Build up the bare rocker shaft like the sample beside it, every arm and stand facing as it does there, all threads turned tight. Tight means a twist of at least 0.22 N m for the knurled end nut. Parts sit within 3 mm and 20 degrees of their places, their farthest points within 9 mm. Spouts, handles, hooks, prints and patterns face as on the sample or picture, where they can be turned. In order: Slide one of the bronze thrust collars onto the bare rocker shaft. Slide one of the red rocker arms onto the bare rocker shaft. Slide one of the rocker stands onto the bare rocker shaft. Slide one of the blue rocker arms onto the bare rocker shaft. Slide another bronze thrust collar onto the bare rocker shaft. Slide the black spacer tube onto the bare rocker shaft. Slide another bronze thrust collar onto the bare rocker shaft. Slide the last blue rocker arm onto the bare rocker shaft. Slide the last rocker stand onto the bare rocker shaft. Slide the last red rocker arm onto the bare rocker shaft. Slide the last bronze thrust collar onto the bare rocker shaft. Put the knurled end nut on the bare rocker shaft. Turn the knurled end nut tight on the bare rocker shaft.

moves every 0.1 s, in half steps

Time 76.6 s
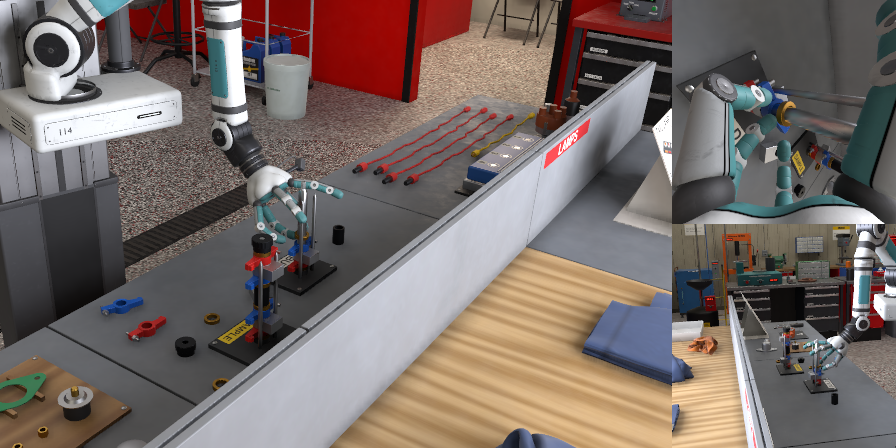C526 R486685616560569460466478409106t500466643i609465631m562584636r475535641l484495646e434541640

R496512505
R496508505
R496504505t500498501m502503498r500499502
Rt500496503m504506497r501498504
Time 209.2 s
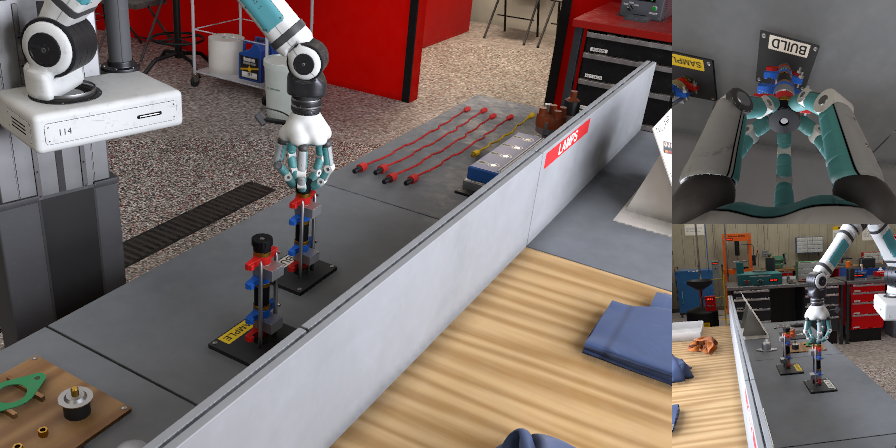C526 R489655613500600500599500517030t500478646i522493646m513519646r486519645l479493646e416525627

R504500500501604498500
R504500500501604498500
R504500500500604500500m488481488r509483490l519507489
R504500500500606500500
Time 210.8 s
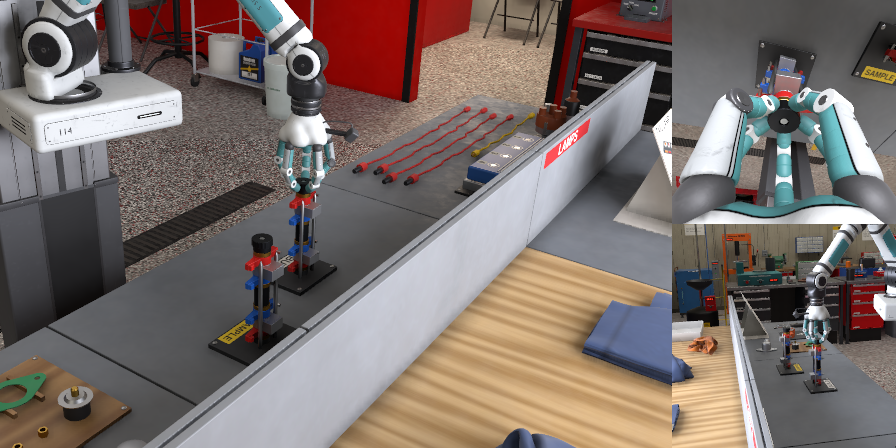C526 R489656613500600500402501481030t500478646i521493646m513518646r486519645l478493646e416525627

R504500501499534502500t500513493i482507490m491483490r508485492l516506491
R504500501500514500500t500511495i486506493m493486493r505488494l513505494
hold
hold
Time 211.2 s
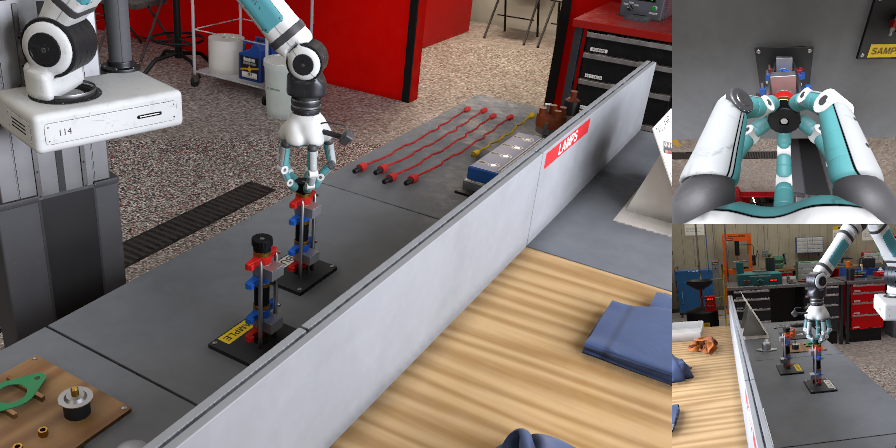C526 R489656613500600500400500497030t500478646i522493647m514519647r486519646l478493646e416525627

Rm492486492l513504493
Rt500509496i488505494m493489494r505490495l511503495
Rt500503498i495502498m497496498r502496498l504501498
Rt500499500i501500500m501500500r499500500l499500500
R503502499500496500500
R503502499500488500500t500499500m501500500r499500500l499500500
R503502499499464502500i500500499m501500500r499501500
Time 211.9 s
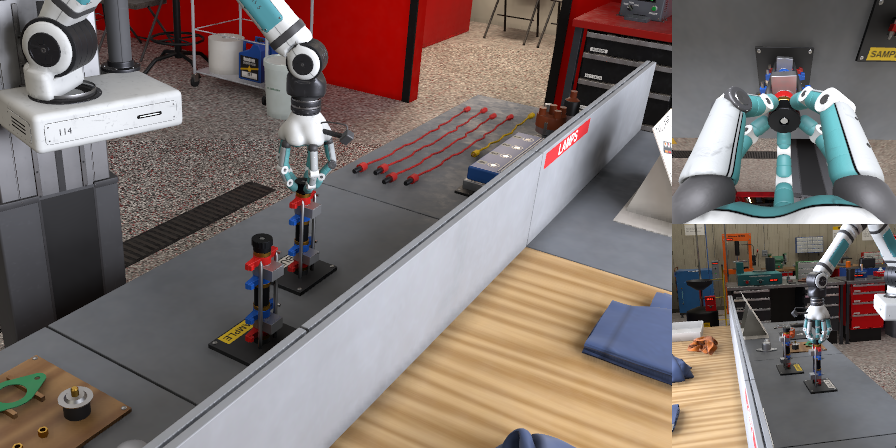C526 R489655613501600500400501492034t500476647i524492647m515520647r485521646l477492646e416525627

R502502501499438502500t500498500i502499500m501502500r499502500l498500500
R502502501500416500500t500494500i505498500m503505499r497505500l495499500
R503502499500402500500t500495500l495498500
R504502500500398500500m502503499r498502500l497499500
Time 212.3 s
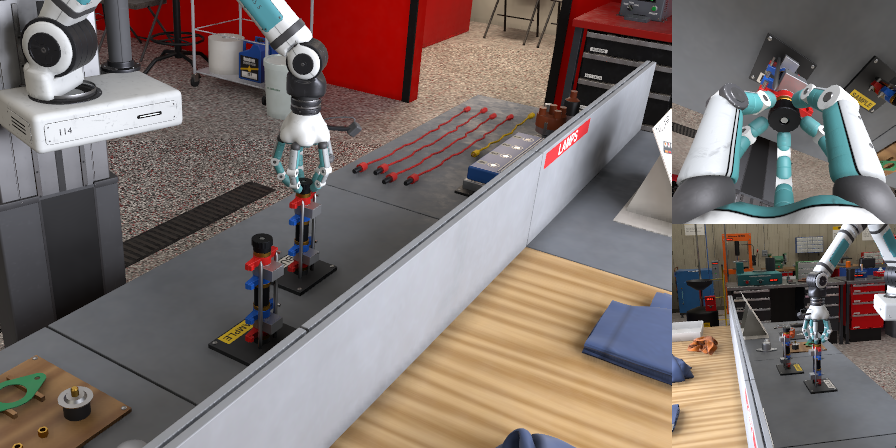C526 R489655613500600500422500438043t500471647i527491647m517524647r482524646l473491647e416525627

R504502500502396501500r500500501
R503502499502396501500
R503504499500396500500
R502502501500396500500
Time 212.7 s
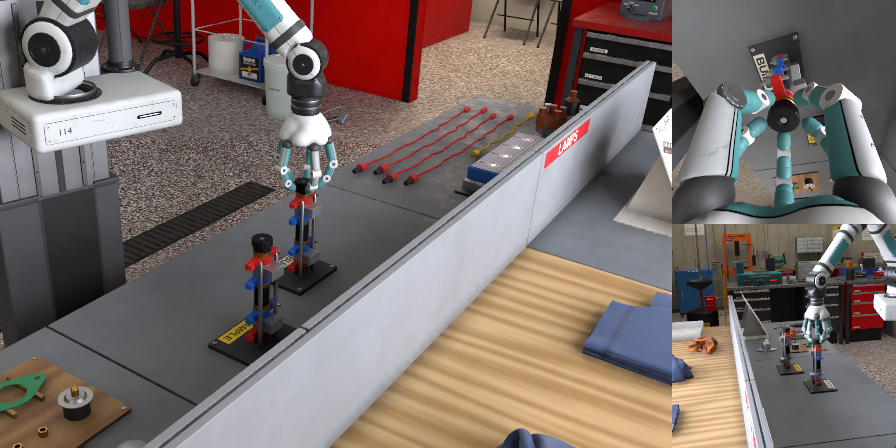C526 R489655613500600500489500401045t500470647i529491647m518525646r482524647l472491647e416525627

R504502501500396500500
R504502500500396500500
R503502499500396500500
R503502499500396500500
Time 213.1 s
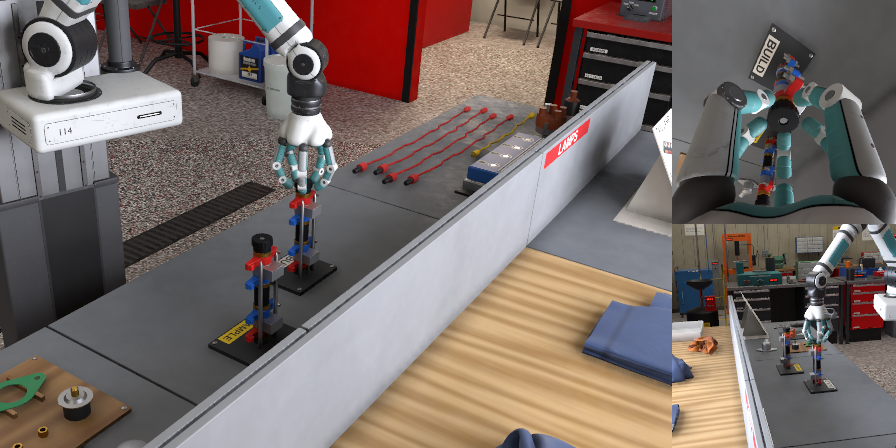C526 R489655613500600500563500423044t500470647i529491647m518525646r482524647l472491647e416525627

R504502500500396500500
R504502501500396500500
R502502501500398500500
R503502499500398500500
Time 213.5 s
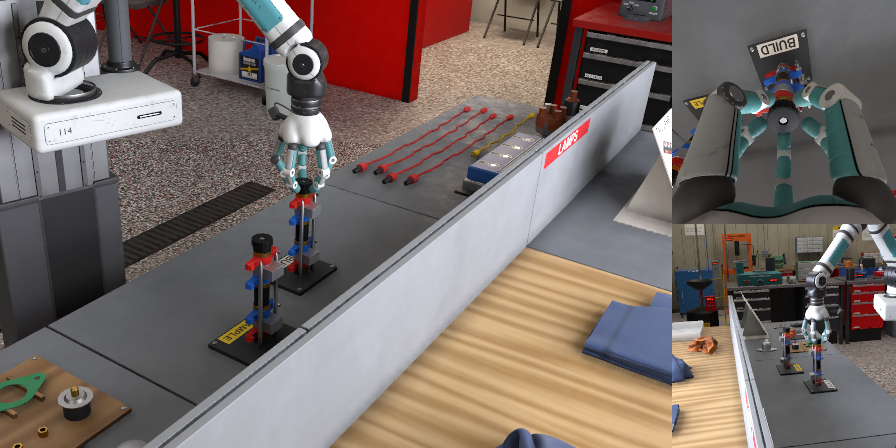C526 R489655613500600501600500490044t500470647i529491647m518525646r482524647l472491647e416525627

R504502500500396500500
R504502500498396499500
R502502501498396499500
R502502501499396502500
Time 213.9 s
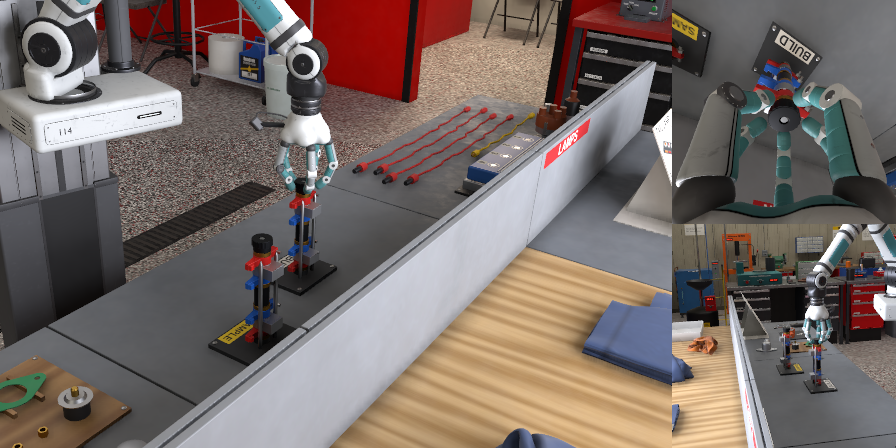C526 R489655613501600500577500564044t500470647i529491647m518525646r482524647l472491647e416525627

R504502500499396502500
R504504500500396500500
R502504501500396500500
R503502499500396500500
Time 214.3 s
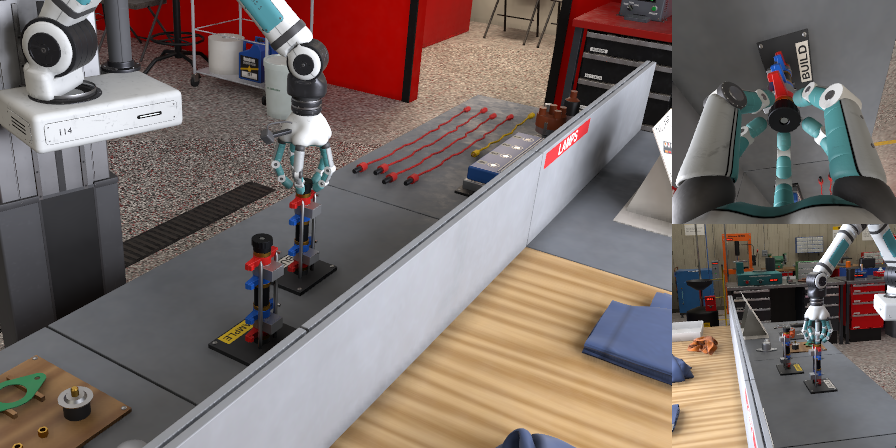C526 R489656613500600500509500600044t500470647i529491647m518525646r482524647l472491647e416525627

R503502499500396500500
R503502499500398500500
R504502501500398500500
R504502501500396500500
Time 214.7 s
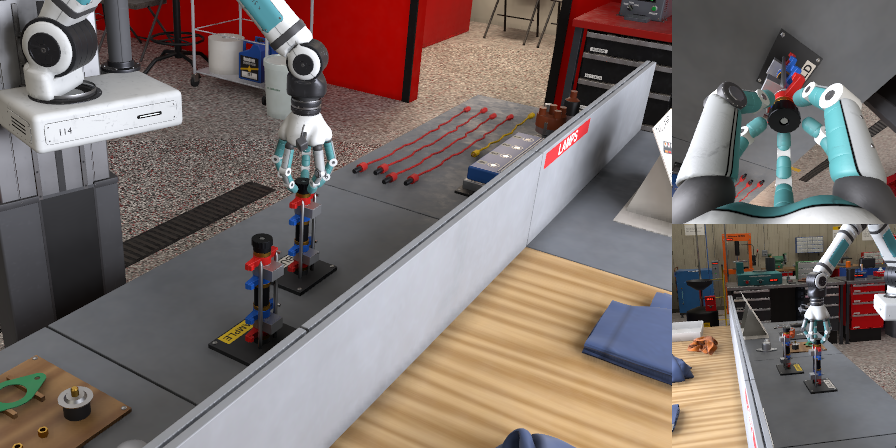C526 R489656613500600500436500577044t500470647i529491647m518525646r482524647l472491647e416525627

R503502499500414500500
R503502499500444500500
R503502499500472500500
hold
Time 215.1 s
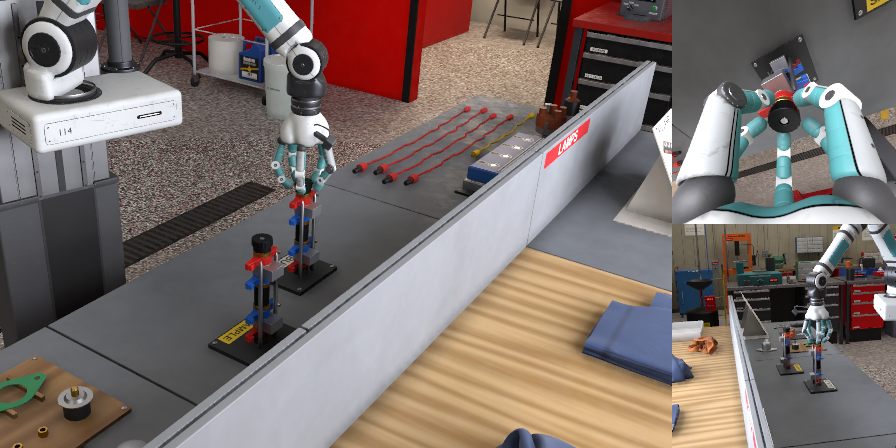C526 R489656613500600500408500540044t500470647i529491647m518525646r482524647l472491647e416525627

hold
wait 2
R504502501
hold
hold
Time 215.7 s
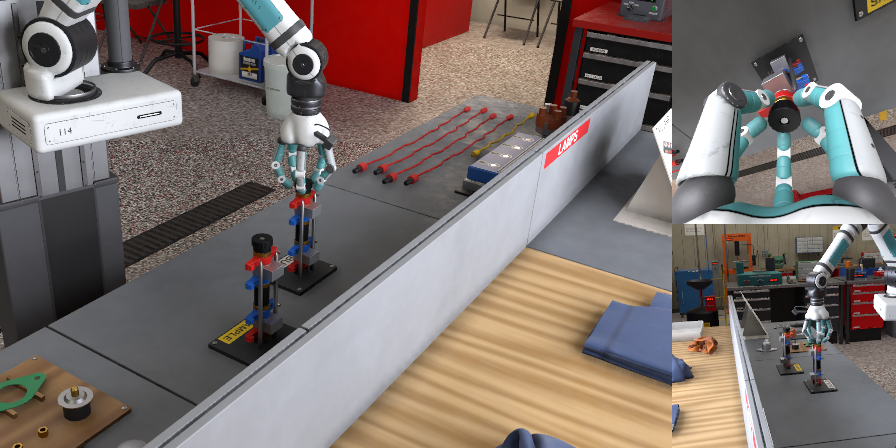C526 R489656613500600500408500540044t500470647i529491647m518525646r482524647l472491647e416525627

Rt500501500i499500500r501499500
Rt500504500i496501500m498498501r503496500l504501500
Rt500505500i495502500m497497501r504495500l505501500
R503504499500504500500t500506500i494502500m497496500r504495500l505501500
R503504499500512500500t500505500i494502500m496495500r504495500l505502500
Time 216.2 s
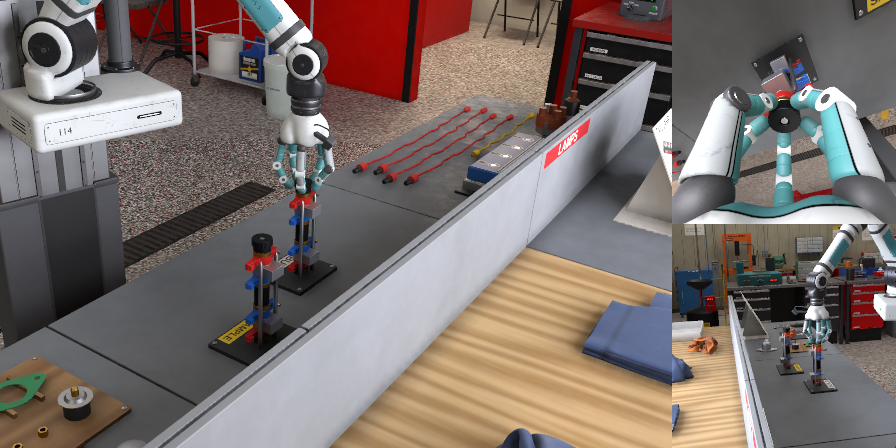C526 R489656613500600500409500542034t500476647i524492647m516522647r486520647l476492647e416525627

R504502501499538502500t500505500i494502500m497495500r501499500l505502500
R504502501499566502500t500500499i499500499m497495500r500499499l502501500
R502504501500586500500t500505498i493503497m497496498r504493497l505501498
R502504501500598500500t500510495i485506492m492489493r509486493l512503494
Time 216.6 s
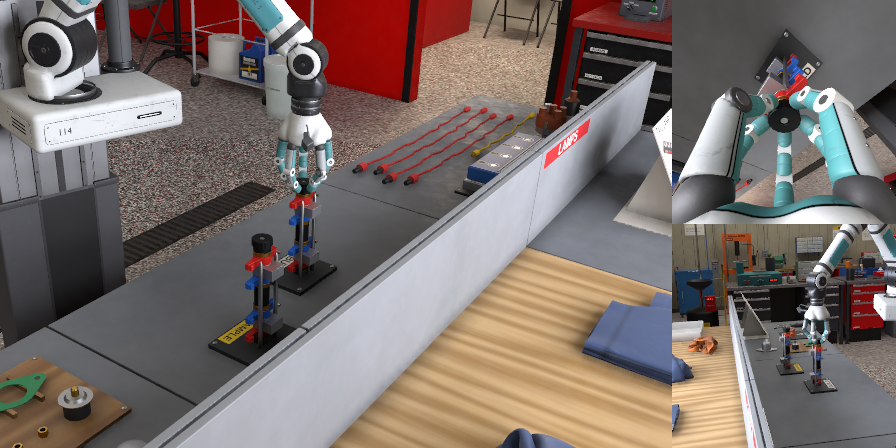C526 R489656613500600500443500582031t500476647i523492648m514519647r487519647l478493647e416525627

R504504500500604500500t500516492i478508487m488484488r513481488l519506488
R504502500500604500500t500517491i477509486m487483488r513480487l521507487
R504502500500604500500l520507488
R504502501500604500500
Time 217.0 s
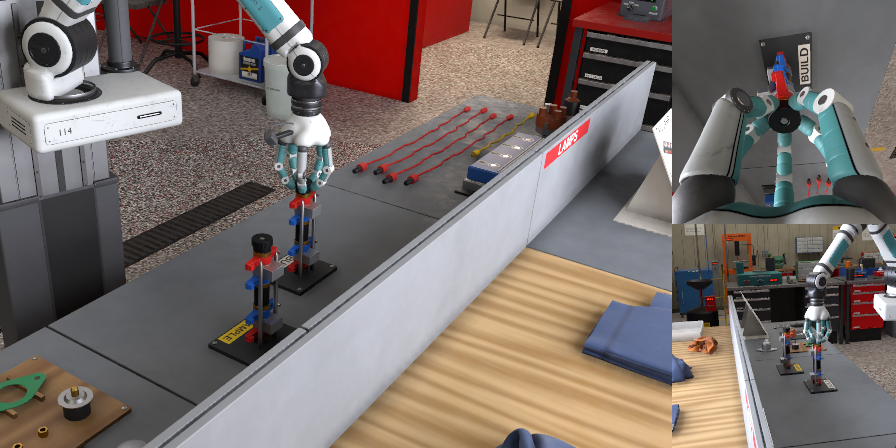C526 R489656613500600500518500598029t500478647i522492647m513518646r488519647l479493646e416525627

R504500501500604500500
R504502501500604500500
R504502501500604500500
R504500501500604500500
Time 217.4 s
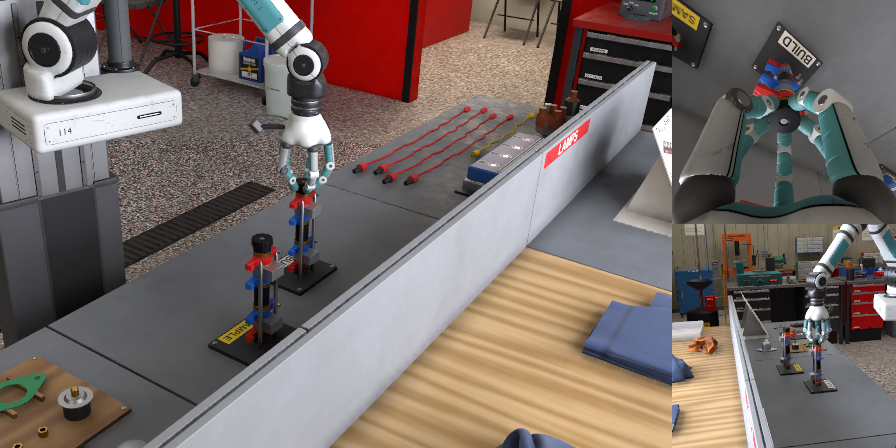C526 R489656613500600500583500556029t500477647i522492647m513518646r487519647l479493646e416525627

R504502501500604500500
R504502501500604500500
R504500501500604500500
R504502501502604501500
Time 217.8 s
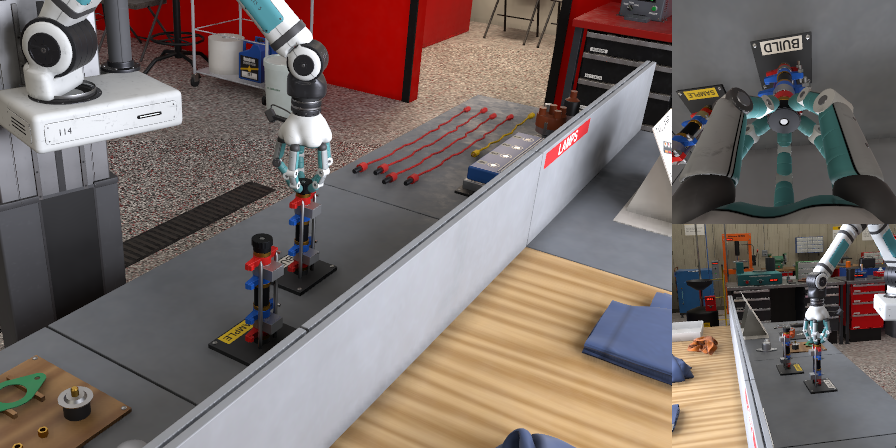C526 R489656613500600500598500481029t500478647i522492647m513519646r487519647l479493646e416525627

R504502501500604500500
R504500501500604500500
R504500501500602500500
R504500501500604500500
